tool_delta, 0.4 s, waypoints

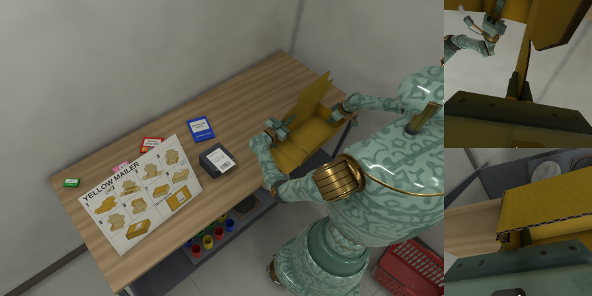R 571 1239 1097, -22 94 26, -75 0 -66, 10. L 337 1104 1003, 74 -20 64, -65 -3 76, 2. Base. Camera 2057, 1 80 60, 100 -1 0

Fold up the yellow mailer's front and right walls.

R505501516500499501497 L502501502501501499520 B500500500
